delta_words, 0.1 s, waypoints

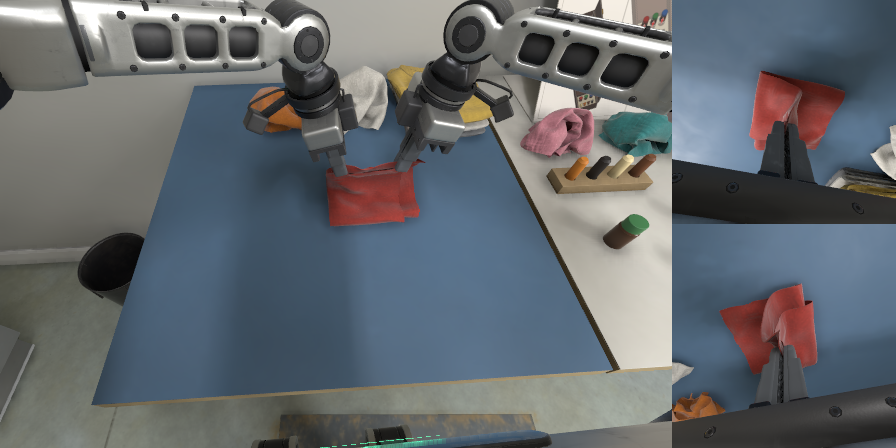R 108 377 387, -25 97 -1, 7 1 -100, 2. L 5 377 378, 24 97 3, -8 -1 100, 3. Base. Head -5 55. Camera 544, 0 82 57, 100 0 0

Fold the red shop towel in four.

R right 4 up 36 near 46 tipnear 2 tipright 1 open 1 L right 2 up 37 near 48 tipnear 3 close 1 B500500500 E500499
